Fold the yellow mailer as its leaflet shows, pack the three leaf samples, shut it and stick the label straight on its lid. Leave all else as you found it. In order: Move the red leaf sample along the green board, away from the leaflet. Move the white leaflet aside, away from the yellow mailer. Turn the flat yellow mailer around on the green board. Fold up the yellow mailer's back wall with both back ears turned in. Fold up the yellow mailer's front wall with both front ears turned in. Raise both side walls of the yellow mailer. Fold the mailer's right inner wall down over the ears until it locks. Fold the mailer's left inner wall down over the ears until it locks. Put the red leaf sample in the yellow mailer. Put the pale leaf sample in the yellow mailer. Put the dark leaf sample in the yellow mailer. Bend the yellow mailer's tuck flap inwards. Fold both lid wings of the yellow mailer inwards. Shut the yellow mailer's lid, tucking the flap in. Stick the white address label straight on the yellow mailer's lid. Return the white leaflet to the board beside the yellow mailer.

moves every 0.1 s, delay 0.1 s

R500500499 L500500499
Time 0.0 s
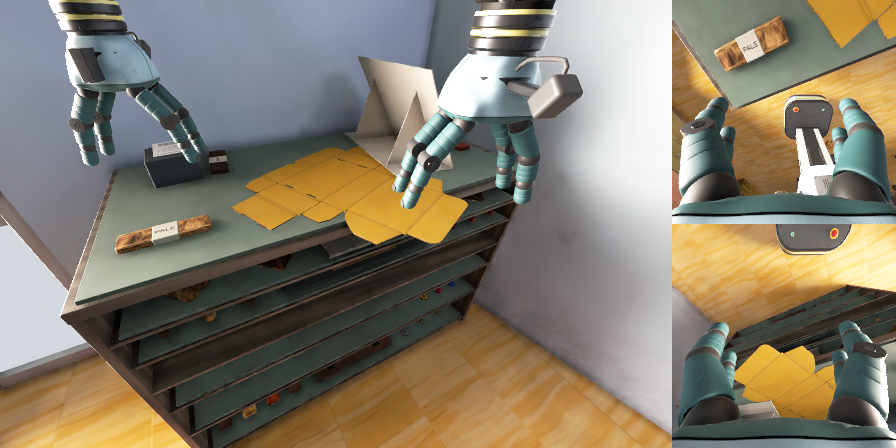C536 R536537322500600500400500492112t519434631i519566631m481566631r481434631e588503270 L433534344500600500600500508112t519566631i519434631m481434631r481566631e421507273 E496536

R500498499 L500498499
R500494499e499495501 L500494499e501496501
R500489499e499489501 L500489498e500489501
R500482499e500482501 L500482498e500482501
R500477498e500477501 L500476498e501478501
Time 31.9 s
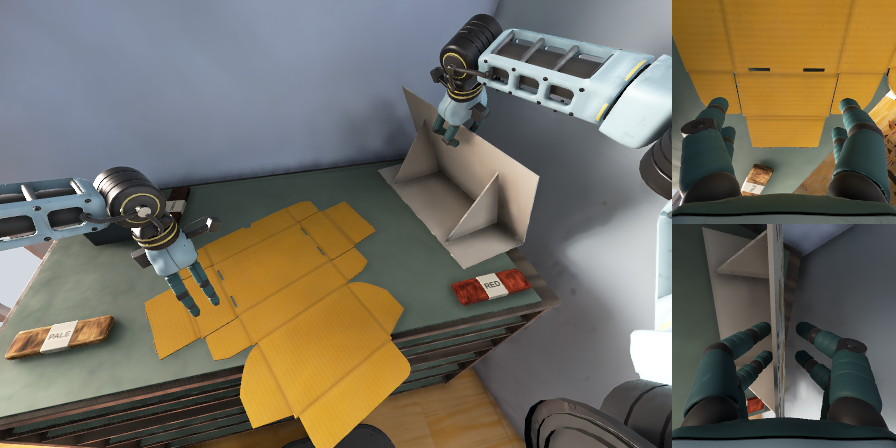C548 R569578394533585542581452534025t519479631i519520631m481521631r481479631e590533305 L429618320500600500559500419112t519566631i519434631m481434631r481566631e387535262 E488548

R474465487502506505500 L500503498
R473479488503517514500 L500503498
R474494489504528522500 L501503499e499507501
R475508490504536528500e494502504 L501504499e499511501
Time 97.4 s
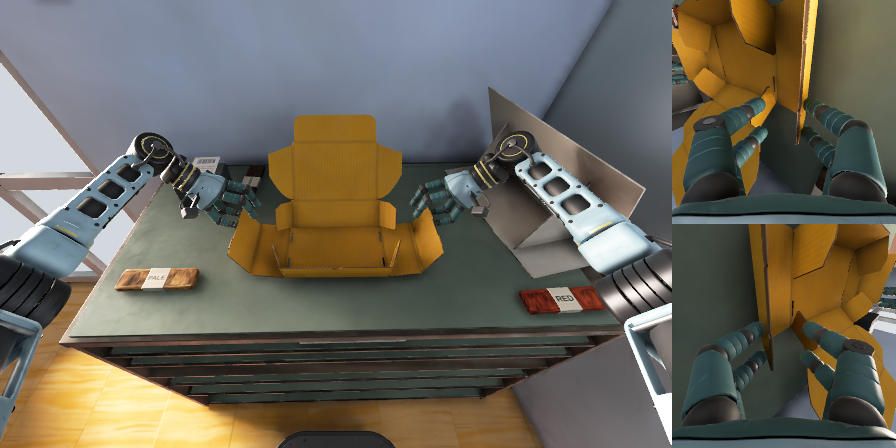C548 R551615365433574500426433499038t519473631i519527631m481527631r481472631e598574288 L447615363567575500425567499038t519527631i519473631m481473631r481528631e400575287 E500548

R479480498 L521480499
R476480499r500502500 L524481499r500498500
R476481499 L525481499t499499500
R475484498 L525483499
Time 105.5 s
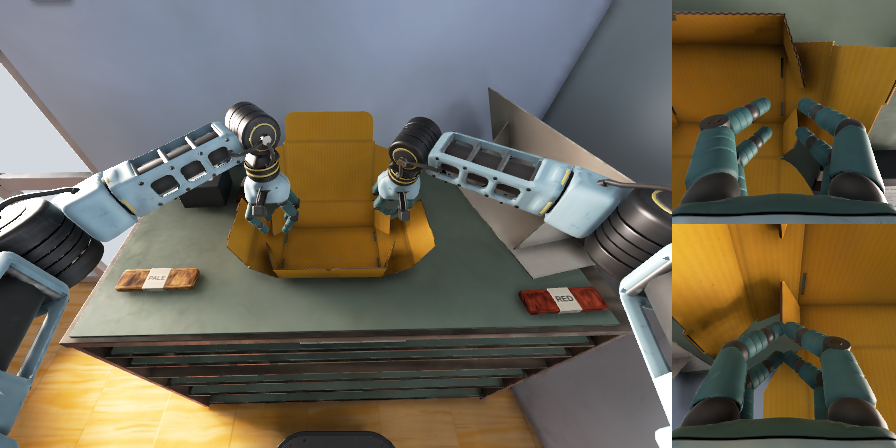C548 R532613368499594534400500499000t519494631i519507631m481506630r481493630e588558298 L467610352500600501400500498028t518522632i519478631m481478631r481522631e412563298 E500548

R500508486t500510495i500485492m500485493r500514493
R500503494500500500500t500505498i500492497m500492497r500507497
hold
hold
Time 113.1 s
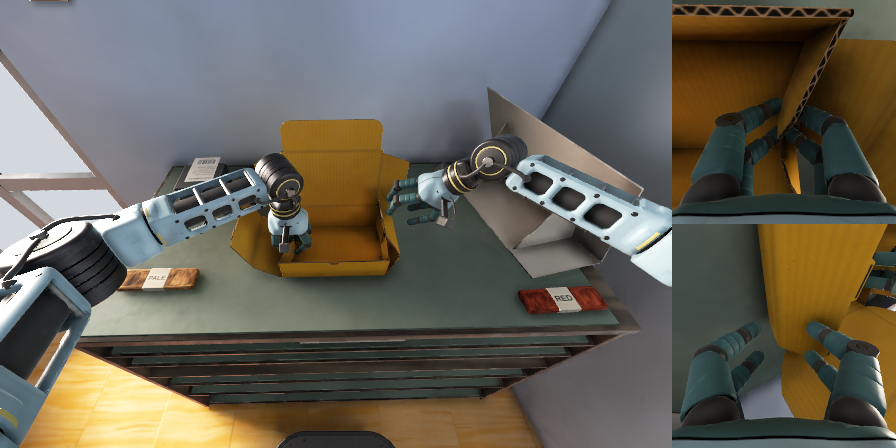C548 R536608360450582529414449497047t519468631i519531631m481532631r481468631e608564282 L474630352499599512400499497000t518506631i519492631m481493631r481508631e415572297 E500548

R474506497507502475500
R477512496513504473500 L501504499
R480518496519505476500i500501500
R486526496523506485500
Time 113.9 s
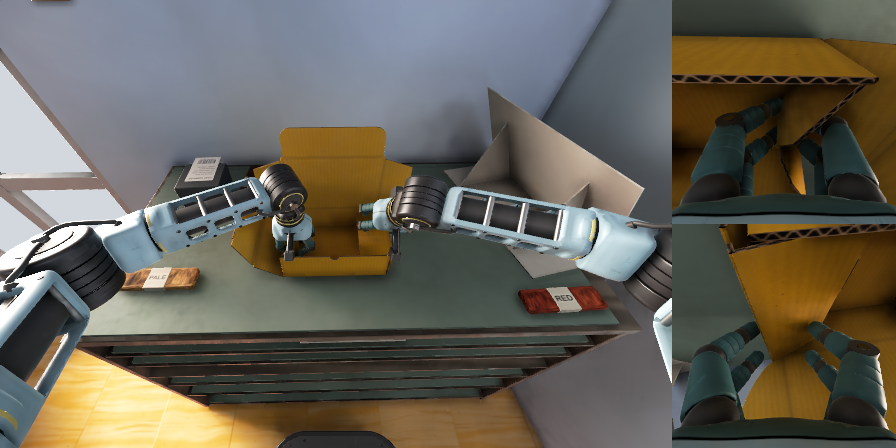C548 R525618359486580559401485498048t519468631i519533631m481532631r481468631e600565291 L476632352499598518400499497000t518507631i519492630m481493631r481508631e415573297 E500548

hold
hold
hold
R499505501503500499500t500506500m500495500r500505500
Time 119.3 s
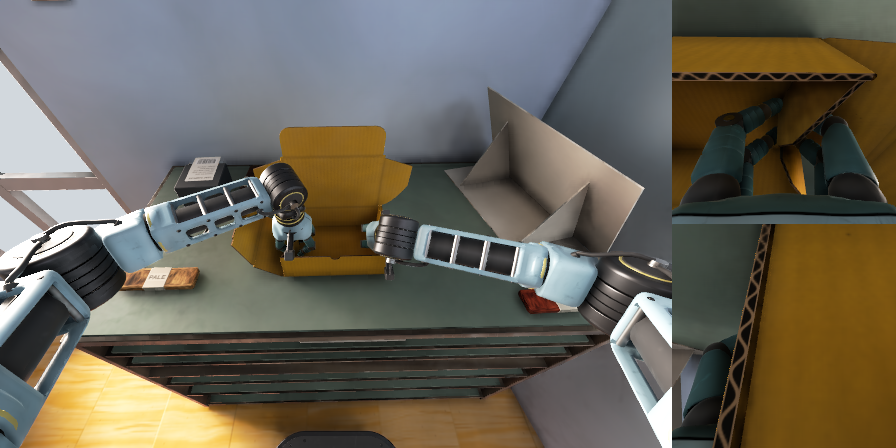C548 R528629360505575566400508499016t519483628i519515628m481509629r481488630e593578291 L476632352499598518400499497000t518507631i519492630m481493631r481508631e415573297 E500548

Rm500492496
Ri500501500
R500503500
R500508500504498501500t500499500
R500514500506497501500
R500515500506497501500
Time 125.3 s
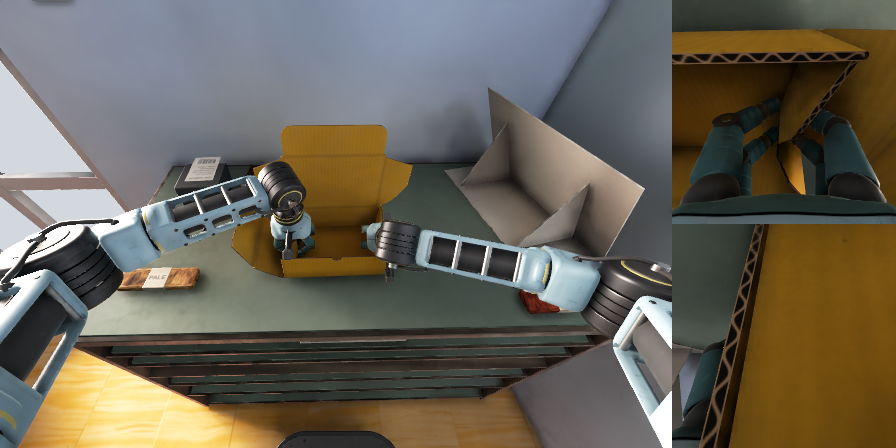C548 R527630359503573568400506498013t519484627i519513627m481508628r481488630e594579290 L475630352499598518400499497006t518511631i519489631m481489631r481511631e415573297 E500548

Rm500490495 L493465499i500481500m500481500r500528498
L494457500500500499500t500512500r500516500
R501503500503499501500 L488447499501499492500t500503500r500504500
R501503500 L478440498503499484500i500498500r500497501
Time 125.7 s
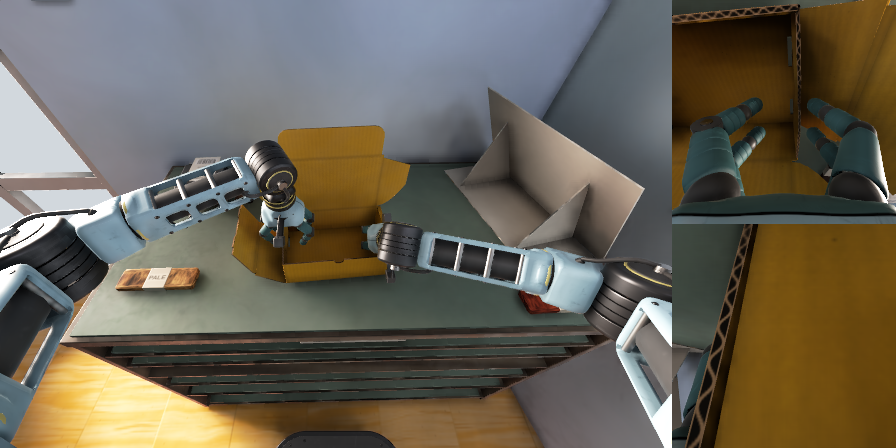C548 R527630359502572569400506497013t519484627i519513627m481509628r481489630e595579289 L473618352500598519400501497047t518532631i519469631m481469631r481535630e412569296 E500548

L465438494504498477500
L455443491505498473500
L445457490504498470500
L438475493504499468500
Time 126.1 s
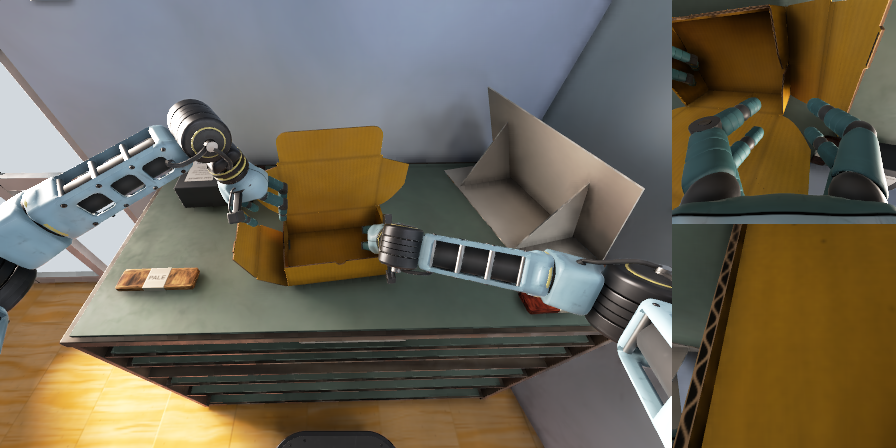C548 R528630360501571570400505496013t519484627i519513627m481509628r481489630e595579289 L462598350525594524404527495047t518532631i519468631m481468631r481532631e397564288 E500548

L436498501504499469500
L437518509503499472500
L443536519503499476500
L451545524502499481500
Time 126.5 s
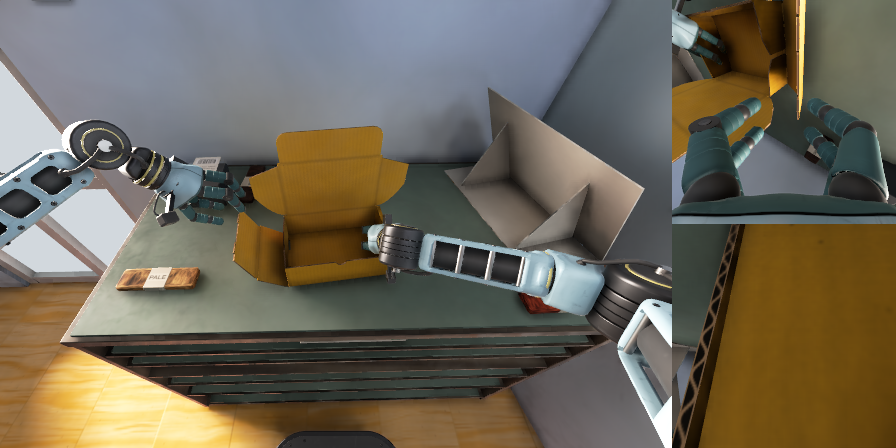C548 R528630360501571570400505496013t519484627i519513627m481509628r481489630e596579289 L442598351555579527419558496048t518532631i519468631m481468631r481532631e382565269 E500548

L467536519502498488500
hold
L495507502501499498500
hold
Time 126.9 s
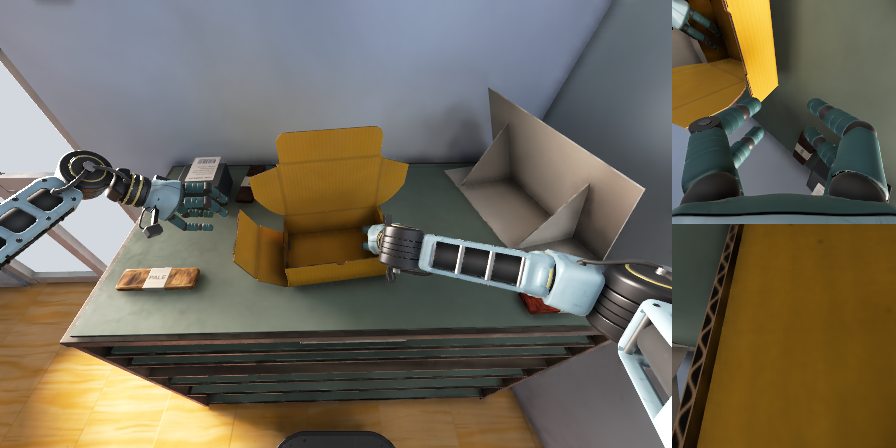C548 R528630360501571570400505496013t519484627i519513627m481509628r481489630e596579288 L431608357566569529428570497048t518532631i519468631m481468631r481532631e381570266 E500548

hold
hold
hold
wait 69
L504499483500495501500
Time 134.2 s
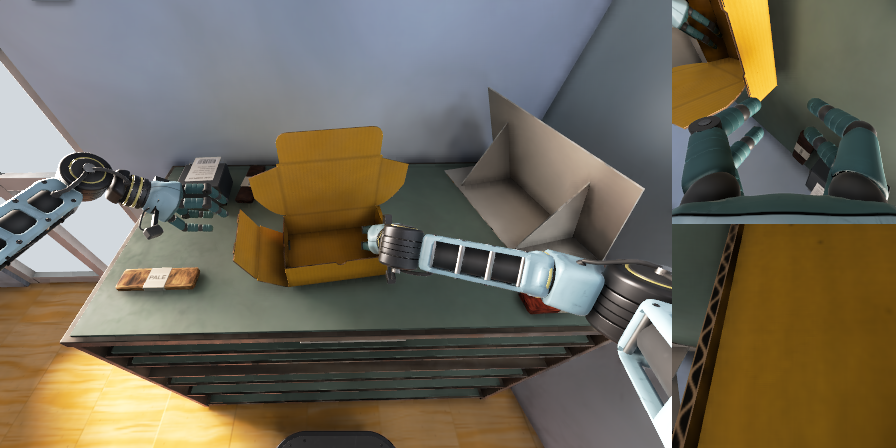C548 R528630360501571570400505496013t519484627i519513627m481509628r481489630e596579289 L431609357566569529428570497048t518532631i519468631m481468631r481532631e381570265 E500548

L508501469500490501500
L513508466499490500500
L518515475499494500500
L523514488
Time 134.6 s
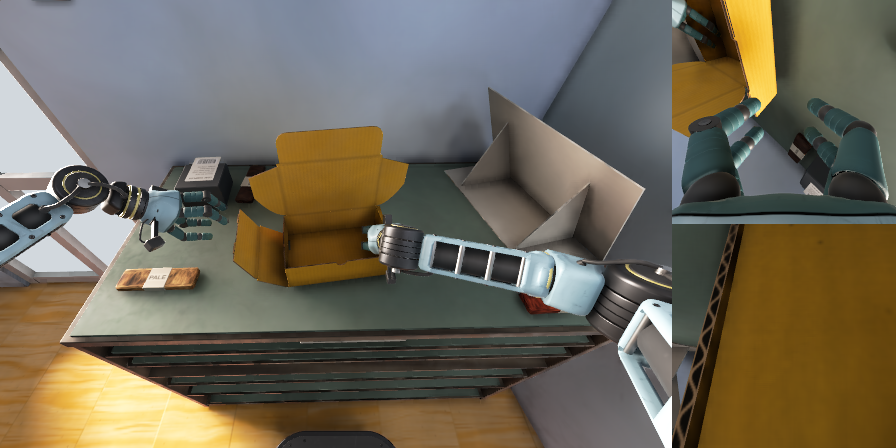C548 R528630360501571570400505496013t519484627i519513627m481509628r481489630e596579289 L433610350563570535428569491048t518532631i519468631m481468631r481532631e377566258 E500548

L527509497500499500500
L531499501500500501500
L534491503500500502500
L536485504500499506500
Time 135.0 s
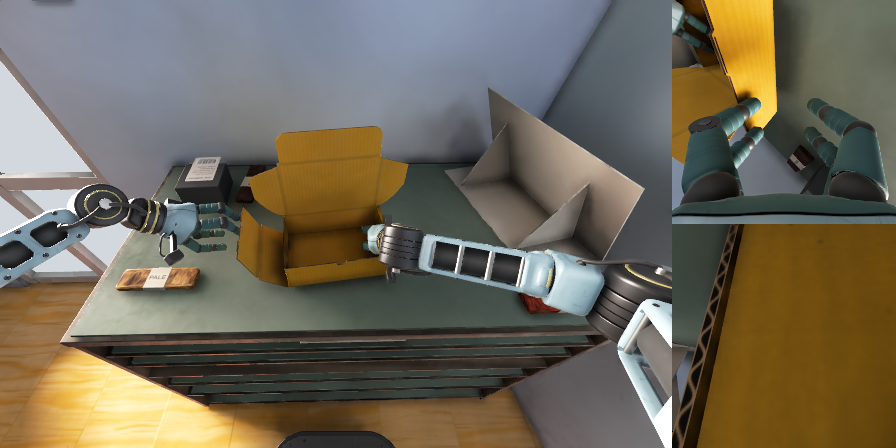C548 R528630360501571570400505496013t519484627i519513627m481509628r481489630e596579289 L441613348562570536428569489047t518532631i519468631m481468631r481532631e378568258 E500548

L537484504500499511500e512501527
L538487504500499514500
L538491505500498516500
L538494505500498516500
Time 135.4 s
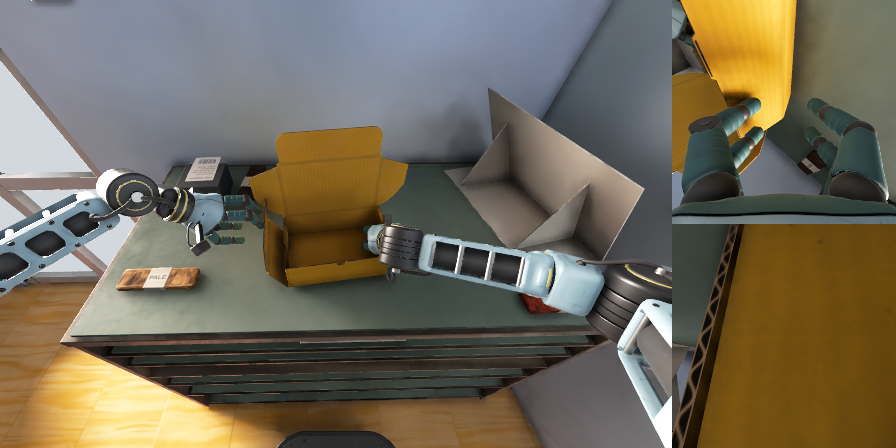C548 R528630360501571570400505496013t519484627i519513627m481509628r481489630e596579289 L453609349554576536422561488047t518532631i519468631m481468631r481532631e381569266 E500548

L537496505501498517500
L534500504502498523500i500499500
L531505502503497528500
L526512501508496530500
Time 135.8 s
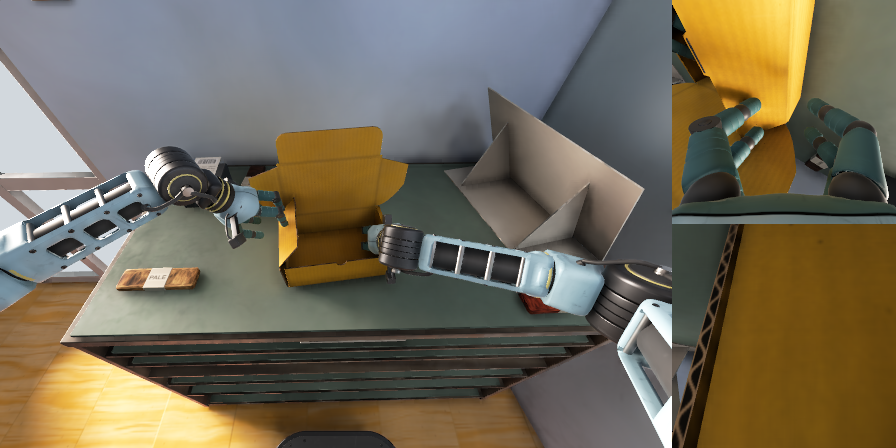C548 R528630360501571570400505496013t519484627i519513627m481509628r481489630e595579289 L465608351537585537411544486047t518532631i519468631m481468631r481532631e390570278 E500548

L521518499514495527500
L515526497520495519500i500498501e522521510
L509531496523495510500e513543491
L505525495517497504500e507542485
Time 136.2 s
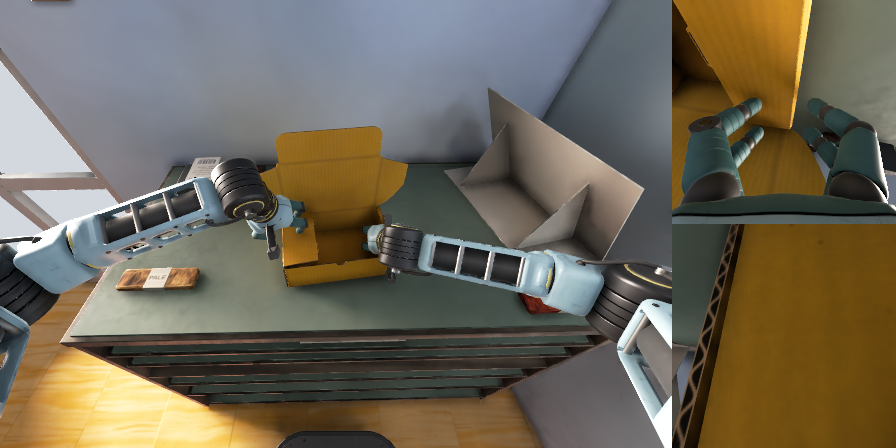C548 R527630360501571570400505496013t519484627i519513627m481509628r481489630e595579289 L471613352507586550403517485047t518532631i519469631m481468631r481532631e400572288 E500548

hold
L500506498504499501500
hold
hold
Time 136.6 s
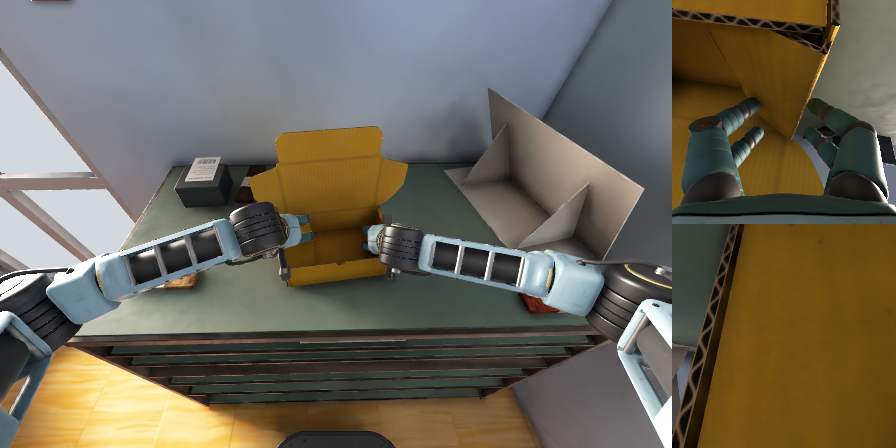C548 R528630360501571570400505496013t519484627i519513627m481509628r481489630e595579289 L472619351503578562402516485048t518532631i519467631m481468631r481532631e402582285 E500548

hold
hold
hold
hold
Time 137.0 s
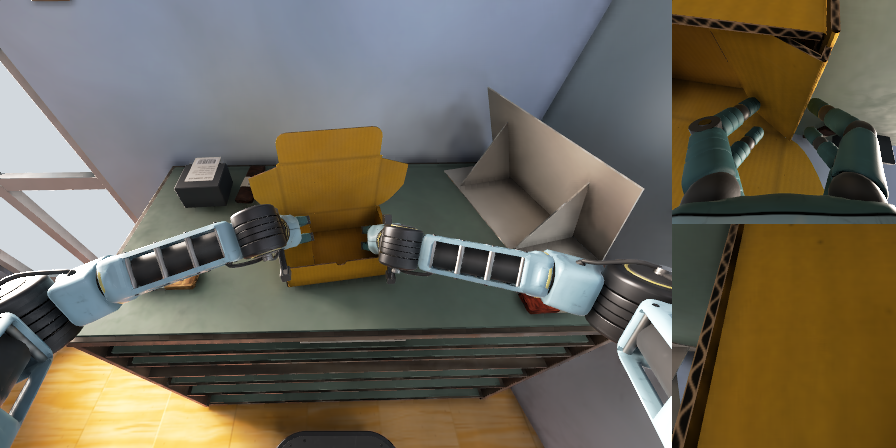C548 R527630360501571570400505496013t519484627i519513627m481509628r481489630e595579289 L472619351502578563402515484048t518532631i519467631m481468631r481532631e402583284 E500548

hold
hold
Li500501500
hold
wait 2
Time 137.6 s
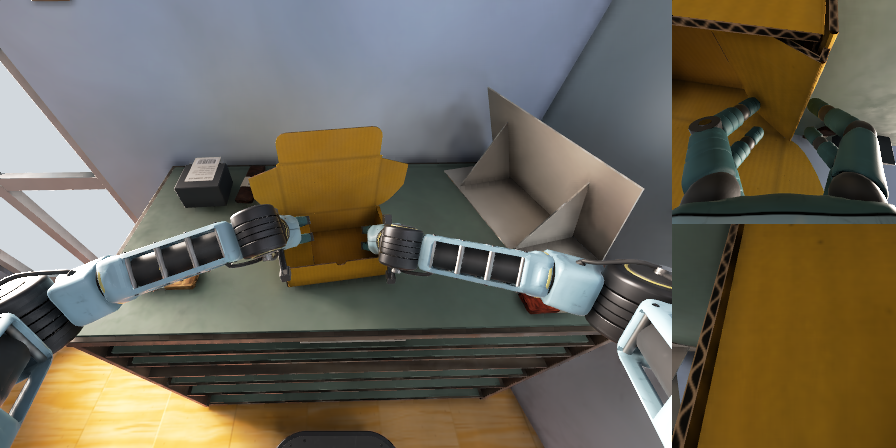C548 R527630360501571570400505496013t519484627i519513627m481509628r481489630e595579289 L472619351502578563402515484048t518532631i519468631m481468631r481532631e402583284 E500548

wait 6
Li500501499
hold
hold
hold
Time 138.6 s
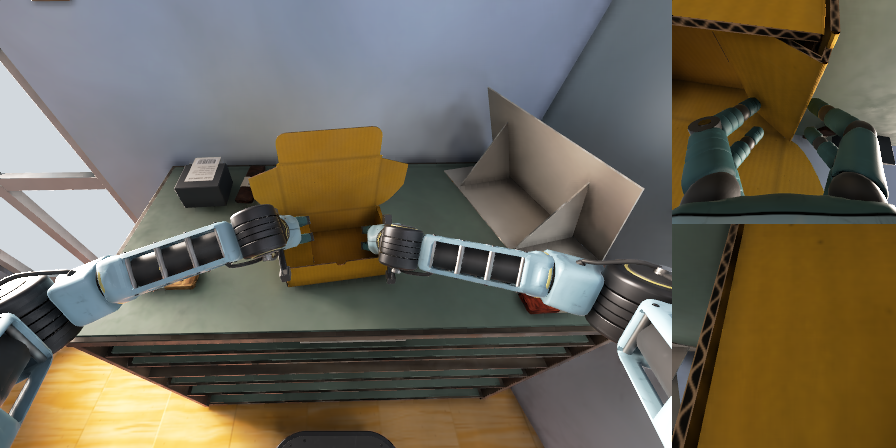C548 R527630360501571570400505496013t519484627i519513627m481509628r481489630e595579289 L472619351502578563402515484048t518532631i519468631m481468631r481532631e402583284 E500548

Li500501500
hold
Li500501501
hold
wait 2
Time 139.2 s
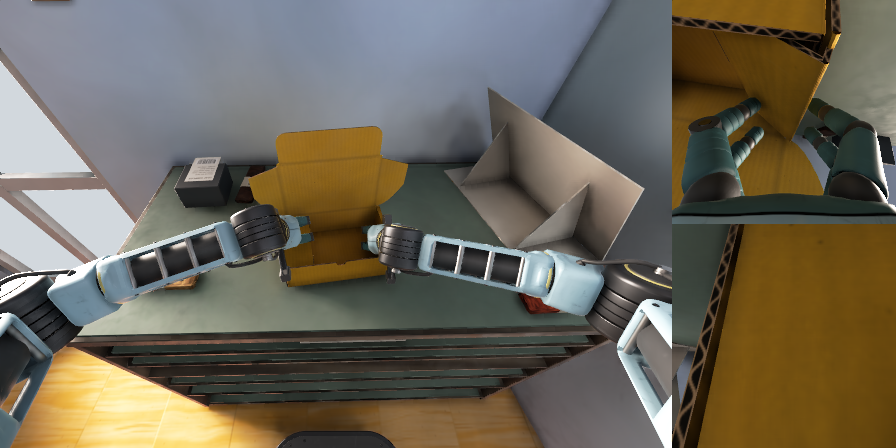C548 R527630360501571570400505496013t519484627i519513627m481509628r481489630e595579289 L472619351502578563402515484047t518532631i519468631m481468631r481532631e402583284 E500548

hold
hold
hold
hold
Li500499500
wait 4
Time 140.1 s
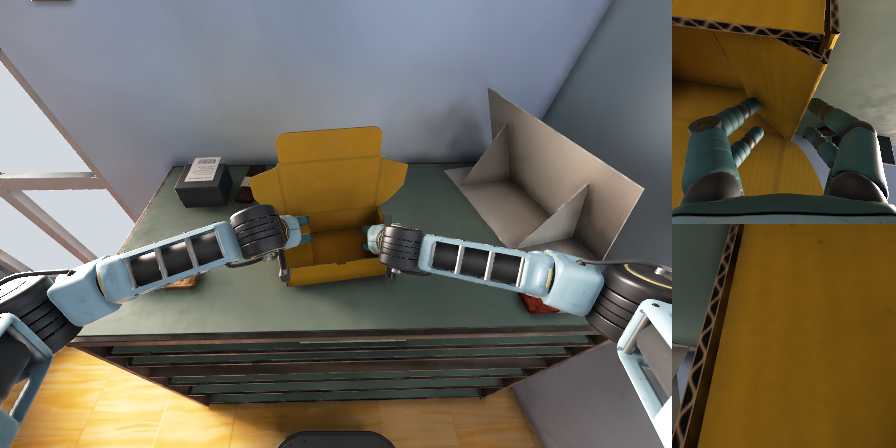C548 R527630360501571570400505496013t519484627i519513627m481509628r481489630e595579289 L472619351502578563402515484048t518532631i519468631m481468631r481532631e402583284 E500548

hold
Li500501500
hold
Lt500499500m500501500r500499500
L502503500502500501500t500495500i500500501m500505500r500495500
L504507501504500502500i500499500e506510498
L504510501506500503500t500495500i500499500m500505500r500495500e507514496
L502511500506500504500t500495500m500505500r500495500e506515494
L499510499506500504500t501500500m500505500r500495500e504512494
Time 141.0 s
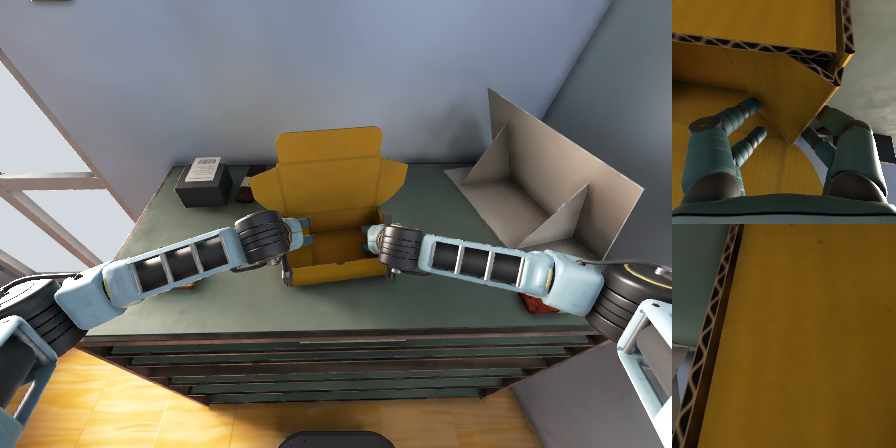C548 R527630360501571570400505496013t519484627i519513627m481509628r481489630e595579289 L473621351501576565402514485044t518527631i519467631m481472631r481528631e403585284 E500548

L498510499504500504500t500501500m500505500r500495500
L498509499503500504500m500505500r500495500
L497509499501500503500m500505500r500495500
L496507499500500503500m500505500r500494500
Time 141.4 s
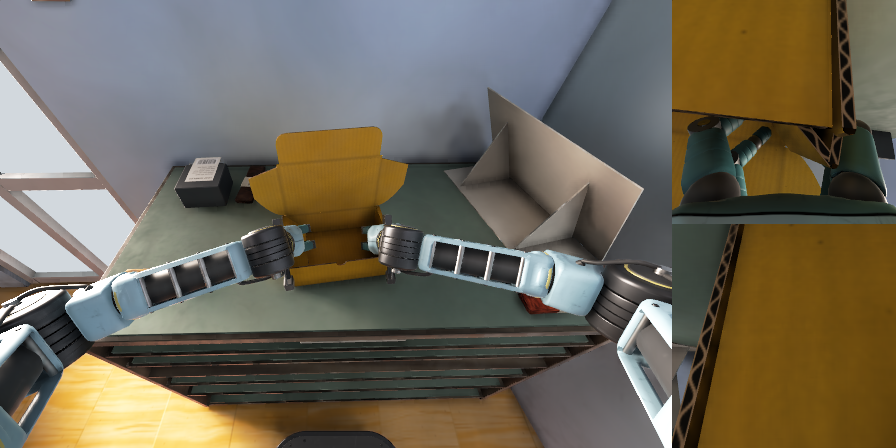C548 R527630360501571570400505496013t519484627i519513627m481509628r481489630e595579289 L472624351498572569402511486044t519527631i519467631m481478631r481522631e404588282 E500548

L496507499499500503500m500505500r500500499
L496506499499500503500m500505500r500502500e500497502
L496507500499500503500t500497500i500505500m500504499r500495499e500497503
L496507500499500504500t500493499i500511499m500509497r500488497e501496504
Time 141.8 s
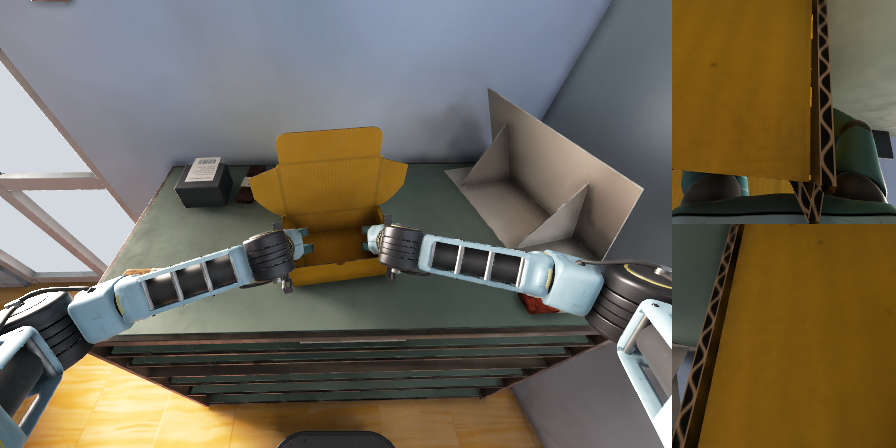C548 R527630360501571570400505496013t519484627i519513627m481509628r481489630e595579289 L471627351495572569401507486045t519528631i519467631m481482631r481520631e404588282 E500548

L496509500499500505500t500490497i500516496m500514494r500483494e502497504
L496510500499500506500i500513497r500487495e504497505
L497511499498500506500e505497506
L498512499498500506500t500499500m500511496r500490496e506498506
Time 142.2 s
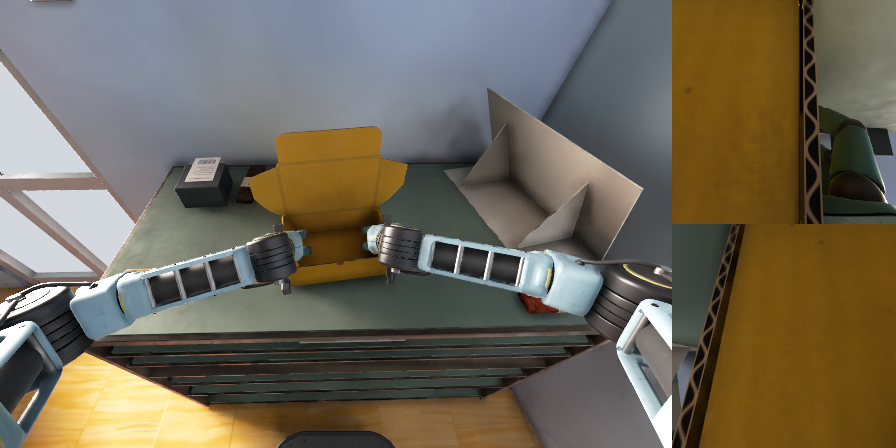C548 R527630360501571570400505496013t519484627i519513627m481510628r481489630e595579289 L470628351492572569401502486026t519518629i519477630m481485630r481513629e404587284 E500548

L498512499499500506500e506498506
L499513499500500507500i500503499e507499506
L499514499501501508500r500491497e508499506
L499514500501501507500e507501504
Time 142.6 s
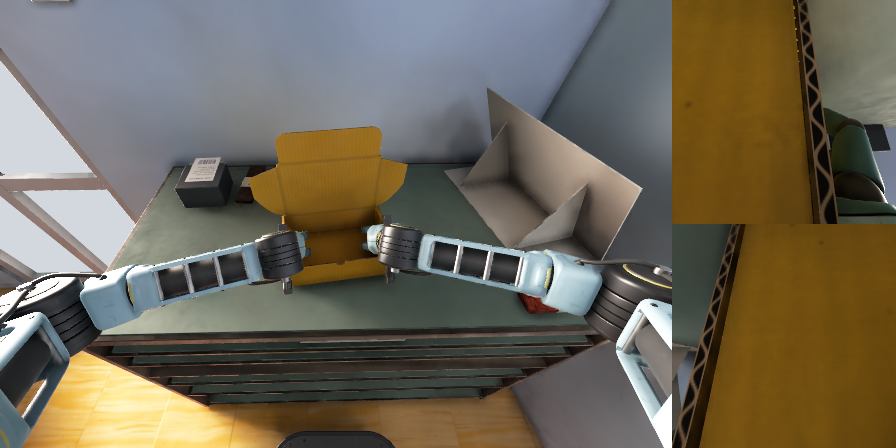C548 R527630360501571570400505496013t519484627i519513627m481510628r481489630e595579289 L470629352486574566401495485019t519517629i519482628m481488629r481512629e407585287 E500548

Le504502501
hold
hold
hold
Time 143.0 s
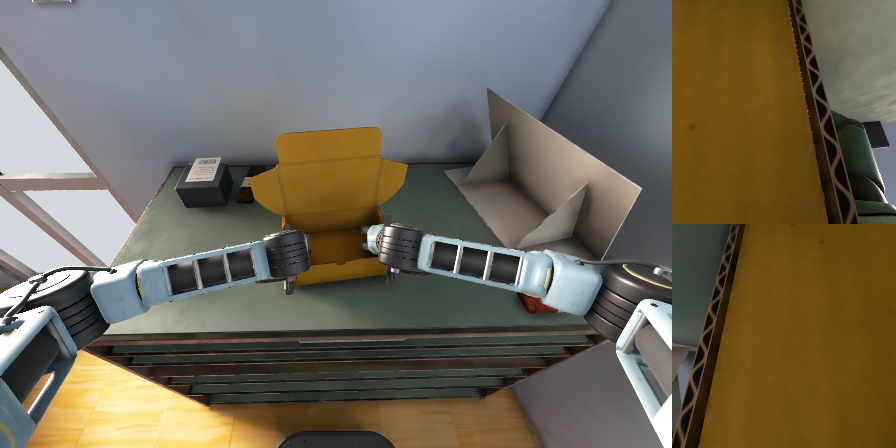C548 R527630360501571570400505496013t519484627i519513627m481510628r481489630e595579290 L470630351482575564402489485019t519517629i519482628m481491628r481513629e409585289 E500548

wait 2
L499505501505501498500t500498499i500503499m500507497r500488495
L499502501505501496500t500497499i500504499m500508496r500486494
L499501501505501496500t500497499i500504499m500509496
Li500503499
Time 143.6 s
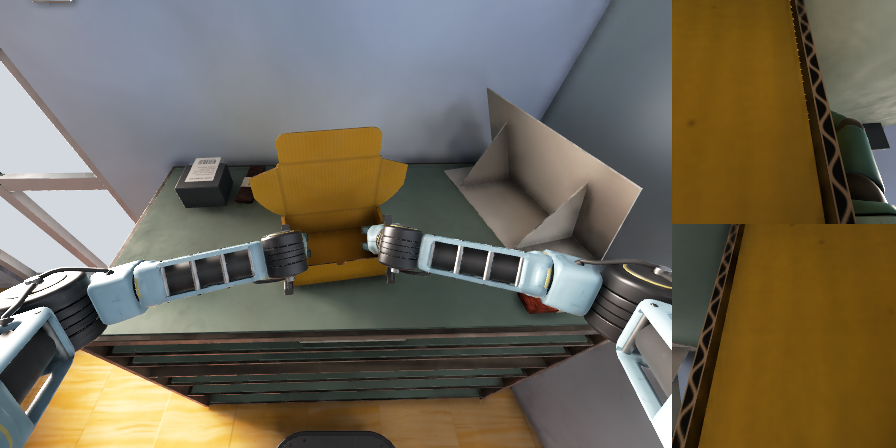C548 R527630360501571570400505496013t519484627i519513627m481509628r481489630e595579289 L470630351484575565401492485014t519515628i519485628m481491628r481513629e408585288 E500548

hold
L499502501504501499500
hold
hold
hold
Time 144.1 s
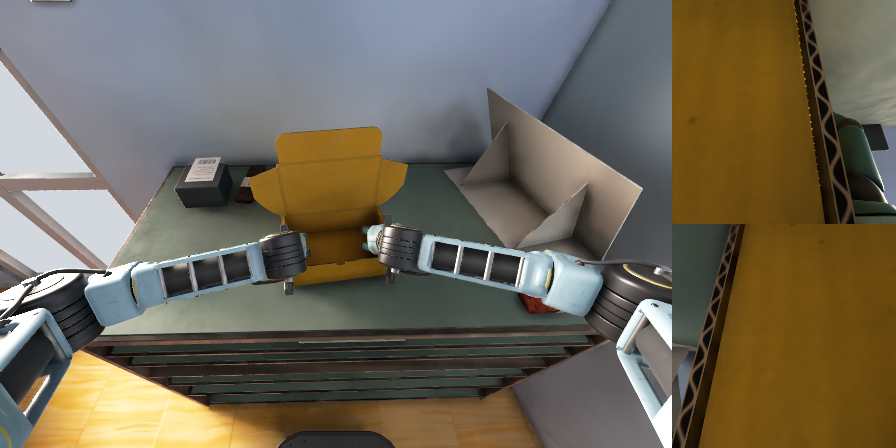C548 R527630360501571570400505496013t519484627i519513627m481509628r481489630e595579289 L470630351485574565401494484011t519514628i519487627m481491628r481512629e407585287 E500548

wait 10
R500500500500500500500 L500500500500500500500
hold
hold
hold
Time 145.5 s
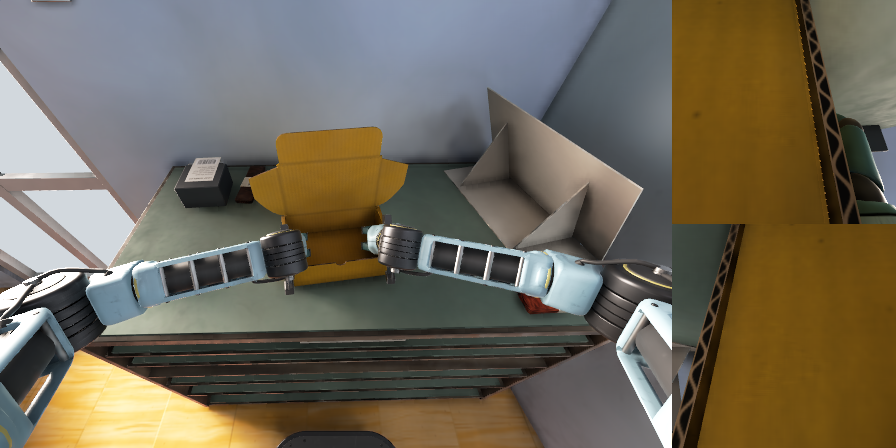C548 R528630360502571570400506497013t519484627i519513627m481509628r481489630e595579289 L470630351484575564402493483011t519514628i519487627m481491628r481512629e408585287 E500548

hold
R500499499500500500500 L500499499500500500500
hold
hold
hold
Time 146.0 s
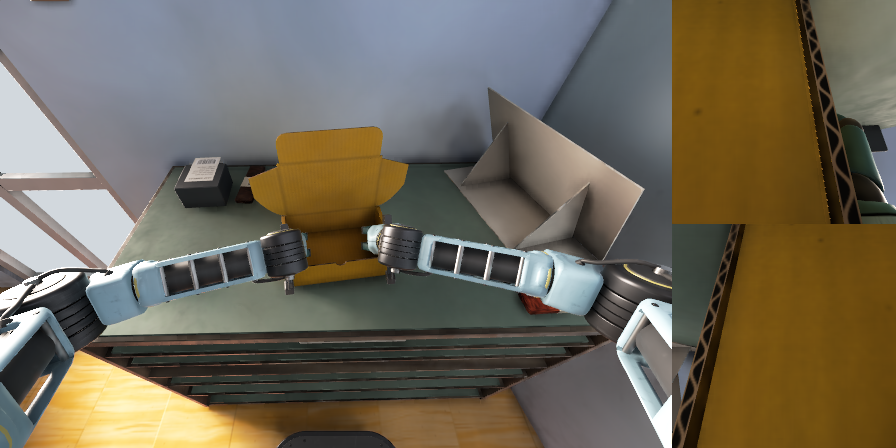C548 R528630359502571570400506497013t519484627i519513627m481510628r481489630e595579289 L470630351484575564402493483011t519514628i519487627m481491628r481512629e408585287 E500548

Rm500489495r500515493 Lm500509496
Rt500498502i500502502m500495498r500508496 Lt500502501i500498501m500503498r500493497
Rt500496503i500506504m500505502r500497500 L500500499t500505502i500494503m500494501r500503500
Rt500494503i500508504m500512503r500490501 Lt500507503i500491504m500488503r500510502
Ri500507503m500513503r500489501 Lm500488503r500510502
Lr500508502
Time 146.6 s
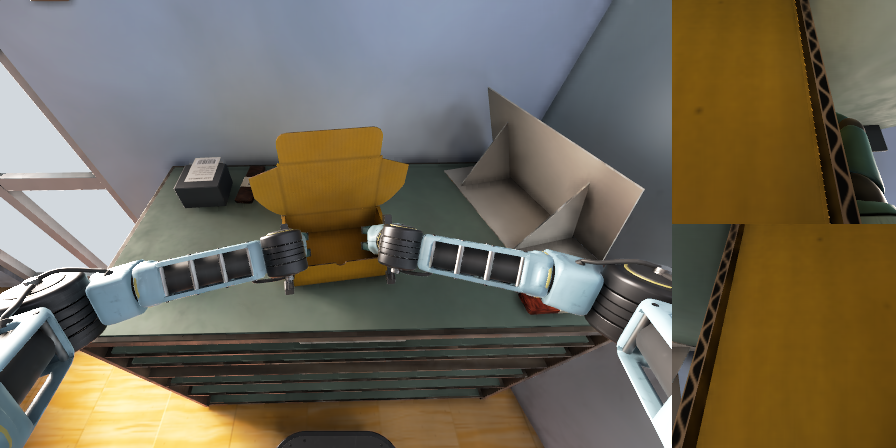C548 R528630359502571570400506497021t519480630i519518630m481514630r481486630e595579288 L470630351484575564402493483020t519519630i519482629m481486629r481515629e408585287 E500548

Ri500504501m500504500r500496500 Lm500496501r500504501
Ri500505501r500499500 Lm500499500r500501500
Lt500501500
Ri500505501
Ri500505501
Ri500505501
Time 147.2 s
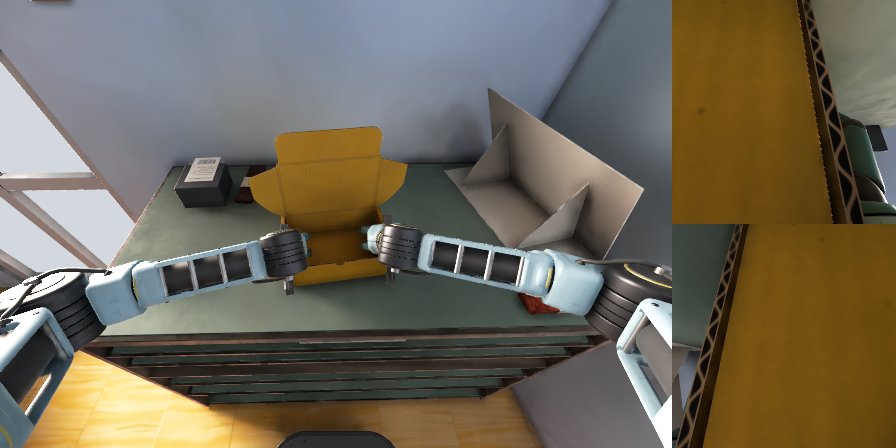C548 R528630359502571570400506497027t519478631i519521631m481522631r481478631e595579289 L470630351484575564402493483028t519522631i519478631m481478631r481522631e408585287 E500548

Rt500498500i500507501m500502500r500498500 Lt500502500i500498500m500498500r500502500
R501490500497495502500t500486500i500520500m500513500r500487500 L499492500500501498500t500513500i500486500m500486500r500514500
R503473500491489505500t500484500i500527499m500516500r500483500 L499479500499502494500t500516500i500483500m500483500r500517500
R506456499487488507500t500487500i500518499r500486500 L497465499496502491500t500513500
R508445495485491506500i500504500 L496456497493501492500
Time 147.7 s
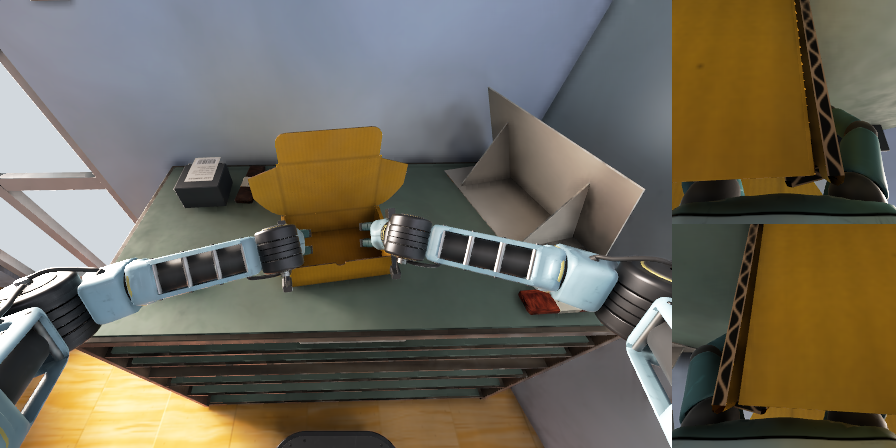C548 R528625359495575566401502490060t519465631i519540631m481534631r481466631e597577288 L470626350488576563401497485053t519535631i519466631m481466631r481534631e406584286 E500548

R519451490486490500500i500497500 L491456494490503495500
R534466484487485492500m500502500 L484461493489507500500
R550483478489479487500i500497500e531476476 L473472491487514506500
R560495474490475484500e535479467 L462485489486523512500
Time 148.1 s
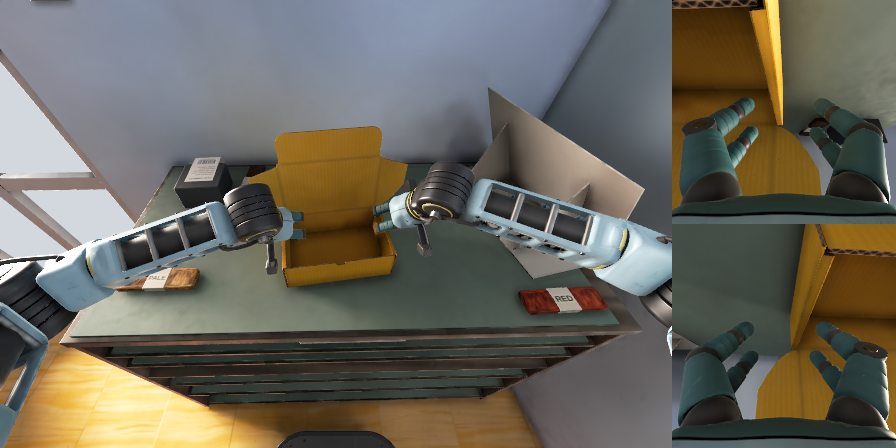C548 R536611356489585552403502476063t519461631i519540631m481538631r481461631e604568286 L466612349495583555401500490061t519539631i519461631m481461631r481539631e402578286 E500548

R566502471490472483500e535482461 L453495487485530515500
R569504470490471484500e532484458 L447502486485534516500
R570506470490470484500 L444505486485535515500
R570507470490470485500 L443506486485536514500
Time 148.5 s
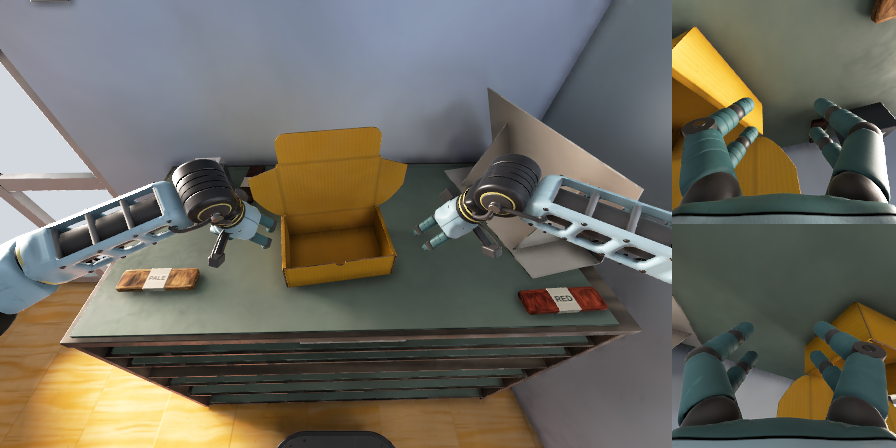C548 R557612346491592539417514446062t519461631i519539631m481539631r481461631e616561273 L451611345497591542404485525062t519539631i519461631m481461631r481539631e391571280 E500548

R571507470490469486500 L443507486486537512500
R571507470489469488500 L443507486486537511500
R571507470489469489500 L443507486486538510500
R570507470489469490500 L443507486486538509500
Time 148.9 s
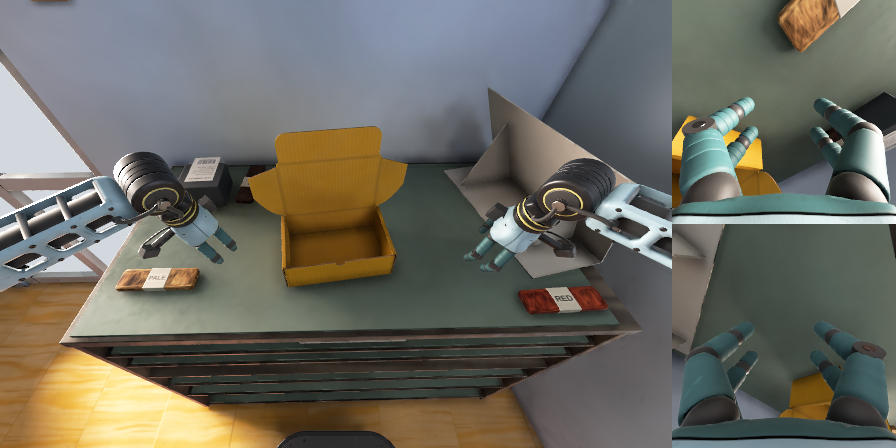C548 R581614337494596526444518419062t519461631i519539631m481539631r481461631e624557259 L432613340498596527427480565062t519539631i519461631m481461631r481539631e382565269 E500548

R571507470489468491500 L443507486486539507500
R570507470489468492500 L443507486486539505500
R570507470489468493500 L443507486487539504500
R570507471488468494500 L444507485487539502500
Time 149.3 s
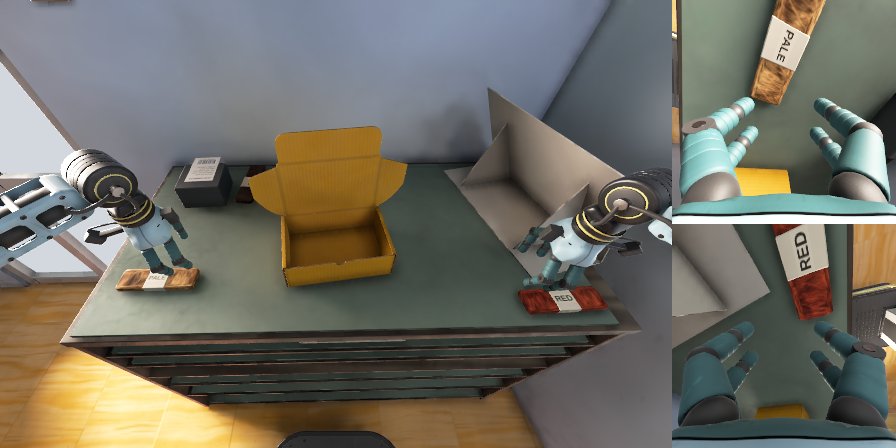C548 R605617327496599512479511403062t519461631i519539631m481539631r481461631e627555248 L412616335500599511464489593062t519539631i519461631m481461631r481539631e377562262 E500548

R556505476490474496500 L455505488490532501500
R533503485494484498500 L473503492
R514501493 L489501497497509501500
hold
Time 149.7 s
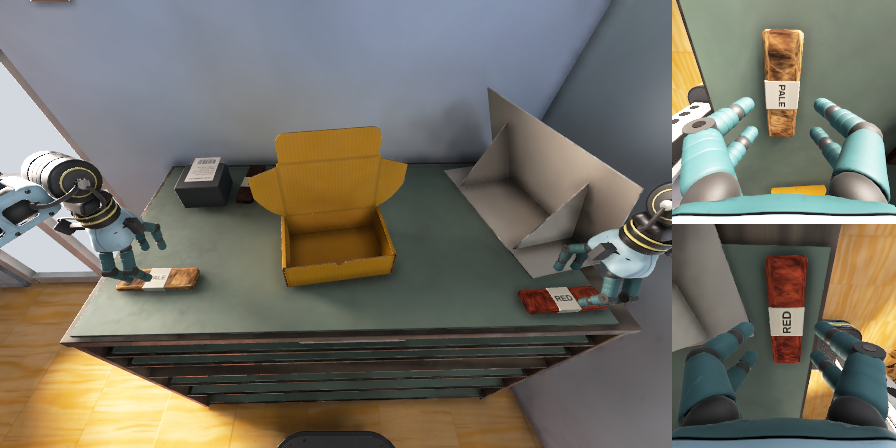C548 R622619320498600501506501400062t519461631i519539631m481539631r481461631e627553243 L399618332501600501496499600062t519539631i519461631m481461631r481539631e376560258 E500548

hold
R500500499500500499500
hold
hold
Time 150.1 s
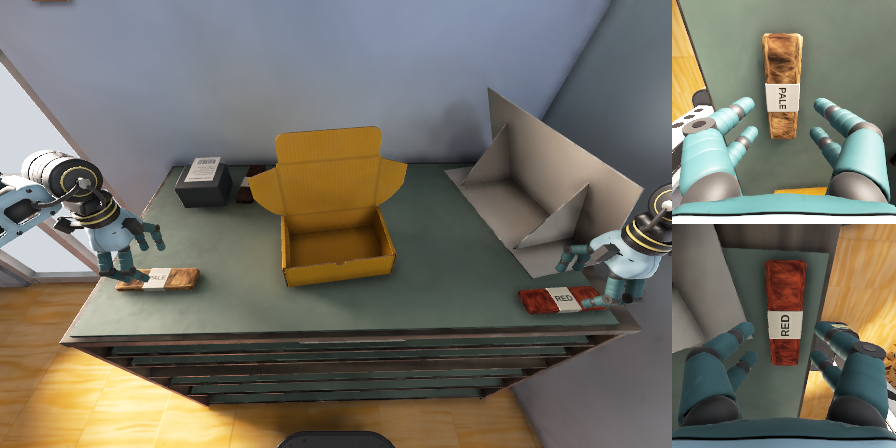C548 R623619319499600501507501400062t519461631i519539631m481539631r481461631e627553243 L398618331500600500498500600062t519539631i519461631m481461631r481539631e376560258 E500548

R499513499
R500526499499501499500
R500532499
R500530499
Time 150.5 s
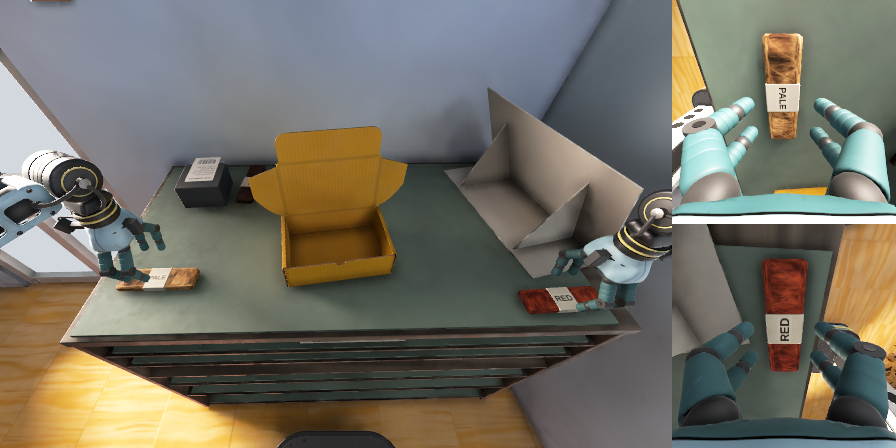C548 R623624320500600500507500400062t519461631i519539631m481539631r481461631e627554244 L399618332500600500498500600062t519539631i519461631m481461631r481539631e376560258 E500548

R500526499
R500522498
R500515499
hold
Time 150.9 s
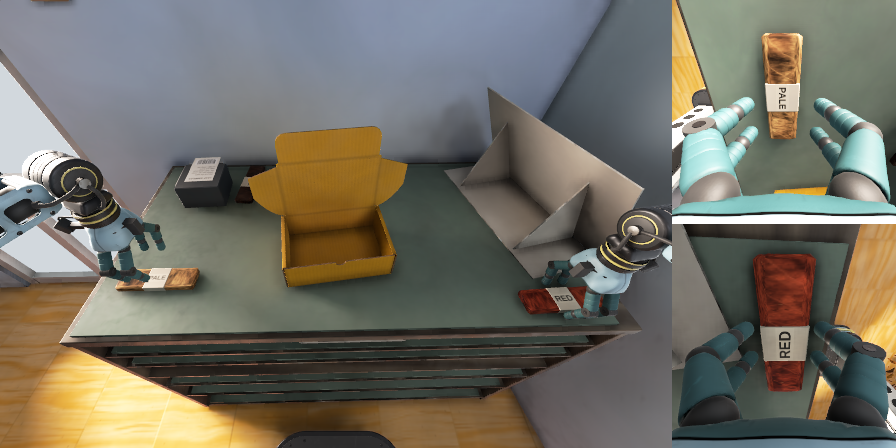C548 R623633319500600500506500400062t519461631i519539631m481539631r481461631e627556246 L399618332500600500498500600062t519539631i519461631m481461631r481539631e376560258 E500548

R499502499
hold
hold
R500501499
Rt500505500i500495500m500495500r500505500
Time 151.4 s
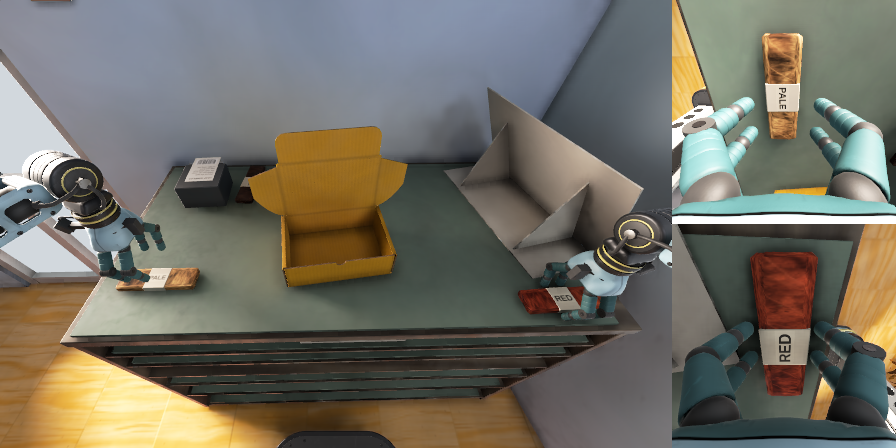C548 R623634320500600500506500400062t519461631i519539631m481539631r481461631e627556246 L399618332500600500498500600062t519539631i519461631m481461631r481539631e376560258 E500548

hold
Rt500505500i500495500m500495500
Rt500505500i500495500m500495500r500505500
Rt500502500i500497500m500497500r500503500
